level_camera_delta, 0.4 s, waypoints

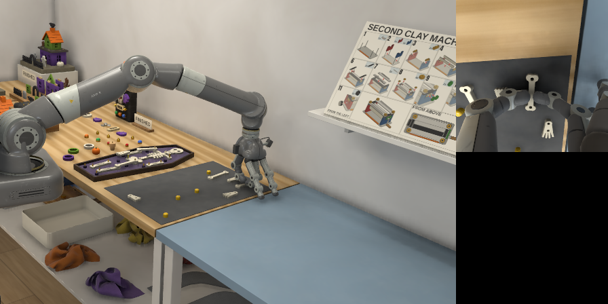R 120 778 1865, 0 100 0, 58 0 -81, 4, tips 0 -15 158, 30 122 159, 0 12 160, -30 122 159. Base. Camera 786, 3 34 94, 100 -7 0

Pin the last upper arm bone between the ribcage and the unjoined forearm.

R500468500500500499496t500502499i500491507m500497499r500491507 B500500500
